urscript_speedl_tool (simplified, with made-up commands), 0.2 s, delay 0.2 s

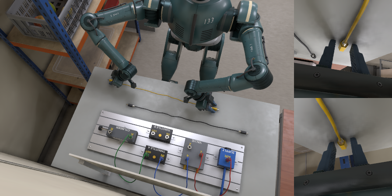R -294 1117 637, -61 76 21, -32 0 -95, 30. L 262 1117 446, 61 77 -20, 32 0 95, 30. Base. Camera 1893, -7 91 42, 100 8 0

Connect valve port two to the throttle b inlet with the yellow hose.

right: speedl(in_tool([0.002, -0.001, -0.001, 0.00, 0.00, 0.00]), a=5)
right: rq_move(250)
left: speedl(in_tool([0.000, 0.000, 0.000, 0.00, 0.00, 0.00]), a=5)
left: rq_move(250)
set_base([0.000, 0.000, 0.00])
